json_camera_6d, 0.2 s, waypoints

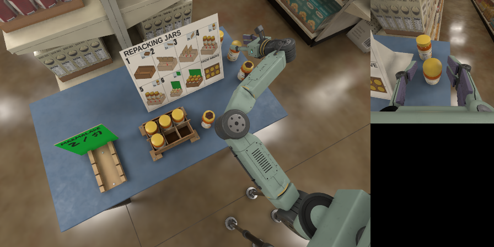R 258 -380 878, -47 -45 76, 82 -54 19, 68. Base. Camera 823, 0 -33 -94
{"arm": {"position": [0.258, -0.380, 0.878], "rotation": [-0.325, -0.716, -0.618, 0.821, -0.538, 0.191], "gripper": 0.068}, "base": [0.000, 0.000, 0.000]}

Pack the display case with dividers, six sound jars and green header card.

{"arm": {"position": [0.255, -0.380, 0.893], "rotation": [-0.325, -0.714, -0.620, 0.822, -0.538, 0.189], "gripper": 0.068}, "base": [0.000, 0.000, 0.000]}
